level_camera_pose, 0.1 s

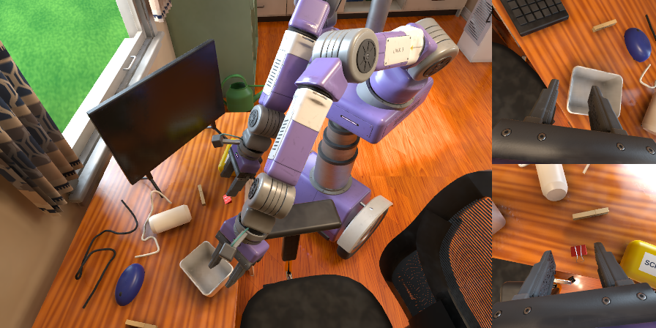R -89 658 487, -48 86 -14, -28 0 96, 58. L -89 634 232, -48 82 -31, -69 -13 71, 45. Camera 742, -5 76 64, 100 6 0
R478664372452586486472500596058 L478658308452582469431487571045

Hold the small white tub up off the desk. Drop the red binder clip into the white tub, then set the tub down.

L478659308452582469431487571045
